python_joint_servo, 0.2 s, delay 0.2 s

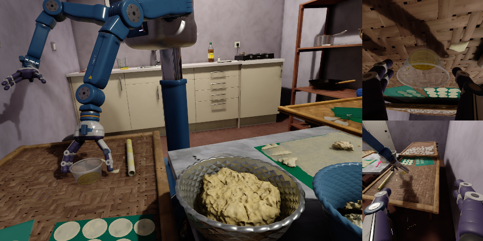R joints 113 44 82 64 -61 -58, 598 -317 248, 50 79 -37, 84 -54 -3, 126, tips 0 -75 146, 12 74 147, -12 74 147. L joints 83 -5 53 -64 -18 9, 677 229 2, 38 23 -90, -55 84 -1, 122, tips 0 71 146, 12 -68 147, -12 -69 146. Torso joints 788. Camera 989 829 321, -78 -56 -29, -57 82 -6
right.servo_j([1.966, 0.773, 1.435, 1.119, -1.071, -1.020])
right.gripper.move(0.126)
right.move_thumb(0.000, -0.075, 0.146)
right.move_index(0.012, 0.074, 0.147)
right.move_middle(-0.012, 0.074, 0.147)
left.servo_j([1.451, -0.094, 0.918, -1.124, -0.312, 0.155])
left.gripper.move(0.122)
left.move_thumb(0.000, 0.071, 0.146)
left.move_index(0.012, -0.068, 0.147)
left.move_middle(-0.012, -0.069, 0.146)
torso.move(0.788)

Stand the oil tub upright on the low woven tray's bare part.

left.servo_j([1.480, -0.097, 0.958, -1.156, -0.307, 0.191])
left.move_thumb(0.000, 0.070, 0.146)
left.move_index(0.012, -0.069, 0.146)
